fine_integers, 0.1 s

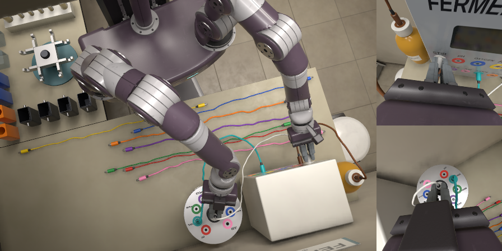R 569 -44 295, 55 -32 -77, -50 -87 0, 12. L 543 322 198, 77 0 -64, -15 -97 -18, 12. Base. Camera 437 -77 1343, -13 6 -99, 41 91 0
56924,-4436,29539,27076,-7269,9771,1172,54282,32167,19822,-27362,3193,-12894,1208,0,0,0

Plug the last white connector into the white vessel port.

56855,-4472,29645,27023,-7244,9869,2672,54209,32117,19898,-27376,3179,-12871,2708,-4,8,0
